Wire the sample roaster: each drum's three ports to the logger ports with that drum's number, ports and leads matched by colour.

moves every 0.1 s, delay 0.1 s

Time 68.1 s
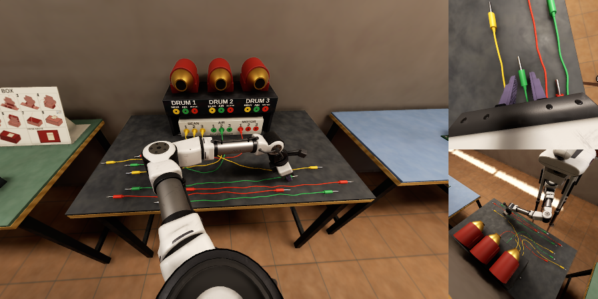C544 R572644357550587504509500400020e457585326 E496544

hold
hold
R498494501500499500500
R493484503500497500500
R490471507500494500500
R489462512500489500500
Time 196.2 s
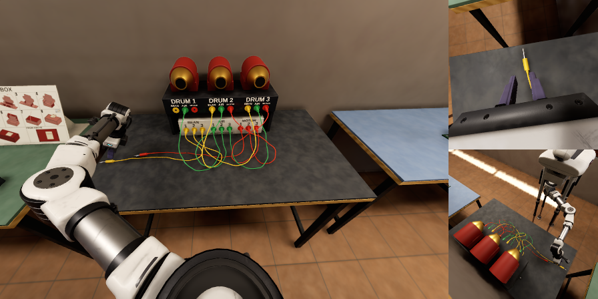C544 R373630375450587493486500599027e422571292 E496544

R490511502
R487517502
R486518502
R487518501
R489516501
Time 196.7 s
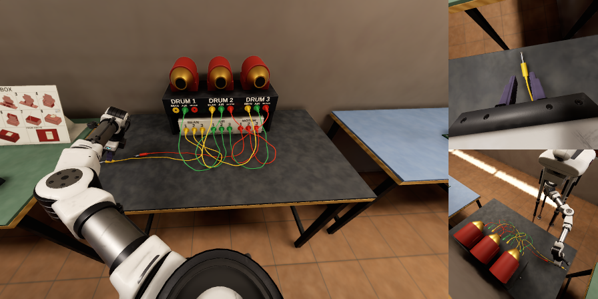C544 R368636376451587492486500599027e423576294 E496544

R492513500
R493510500
R496507500
R498504499
R499501500
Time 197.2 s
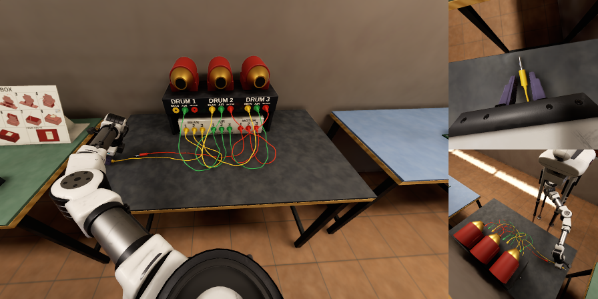C544 R364642376450587493486500599027e425580296 E496544

hold
hold
hold
R500500500500500500473
hold
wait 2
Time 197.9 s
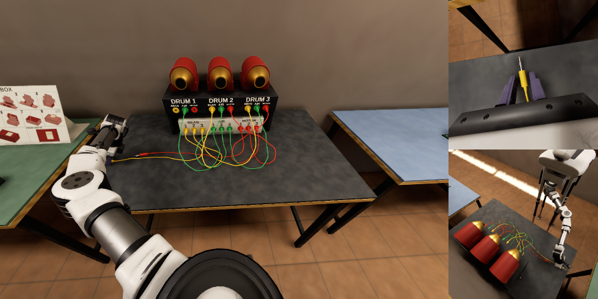C544 R364642376450586493486500599027e425580296 E496544

hold
hold
R503493500500501500500
R507482501500503500500e496486494
R510470502500508500500e493478487
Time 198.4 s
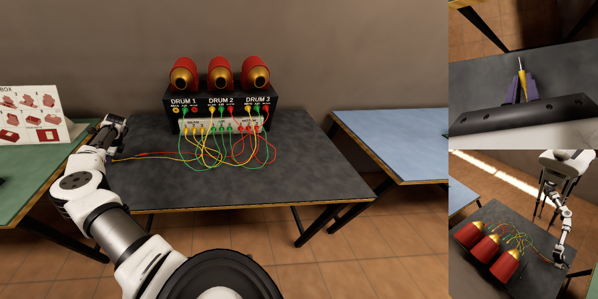C544 R365641376450586493487500599013e424580296 E496544

R510462503500514499500e491476481
R511461504500518499500e491475478
R514462504500519500500
R519468505500520500500
R524474507500520499500
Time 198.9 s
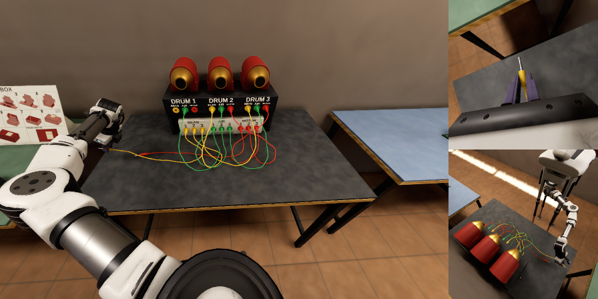C544 R371622378450586507514500599013e420568287 E496544

R529479507500520499500
R534482508500520500500
R538485508500520500500e497489487
R540487509500520500500e498490489
R541488509500520499500e499491492
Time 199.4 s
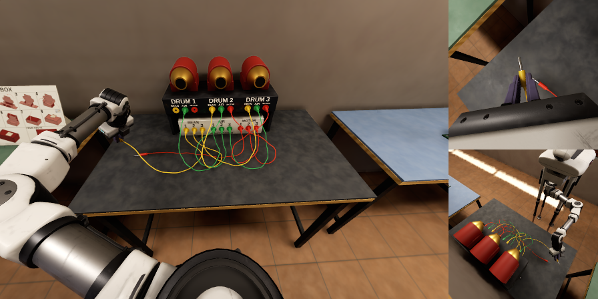C544 R388612382456586524549500587013e418562278 E496544

R541489509500520499500e499494493
R542489508500520499500e500494496
R542489508500520500500
R542489509500520500500
R542489509500520499500
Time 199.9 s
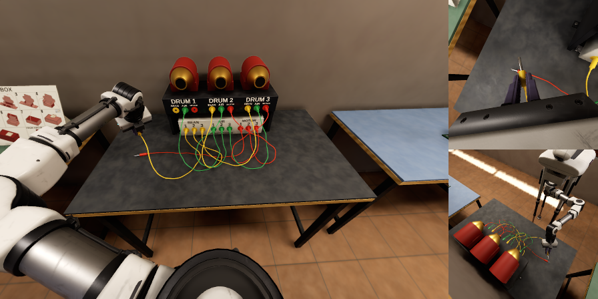C544 R410605387467586538577501564013e417558275 E496544

R542490509500520499500e501499502
R541490510500520500500e502498505
R539492513500520500500e503500509
R537495516500520499500e504504513
R531499521500519499500
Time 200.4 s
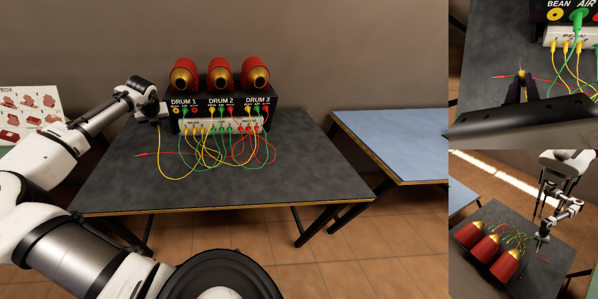C544 R431601393483587547594500533013e418558277 E496544

R525504527500518500500
R517506530500515500500
R510506529500510500500
R504503525501506500500e510505521
R501501518e508501515
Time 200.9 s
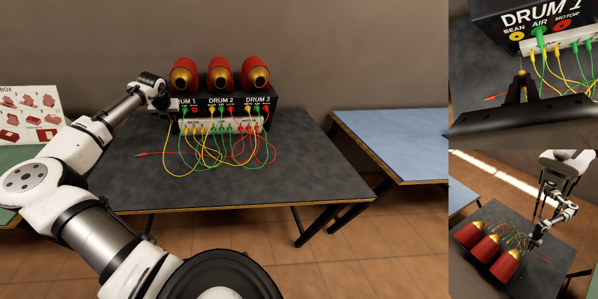C544 R441603407496587549600500508013e422563289 E496544

R499500512e506499510
R499500508
R499500505
R499499503
hold
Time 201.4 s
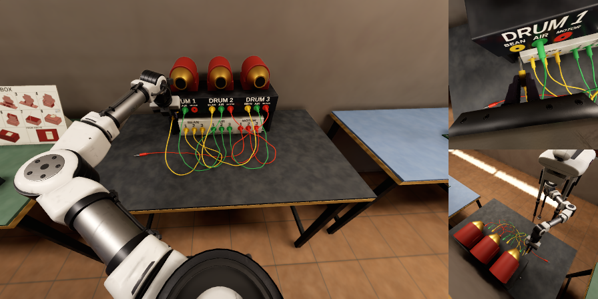C544 R440603412497587550600500506013e425563294 E496544

hold
R500500500
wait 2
R500500504
R500501507
R500501509
R500500510
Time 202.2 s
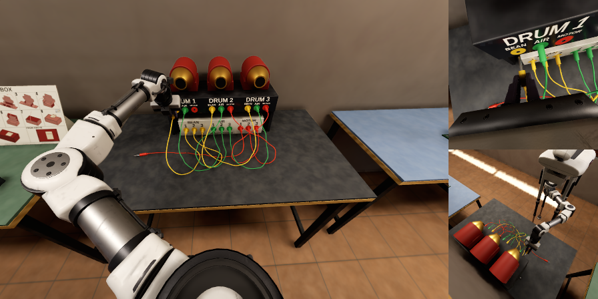C544 R440603414497587550600500506013e426564296 E496544

R500499511
R500500512
R499500514
R499499516
R499499517
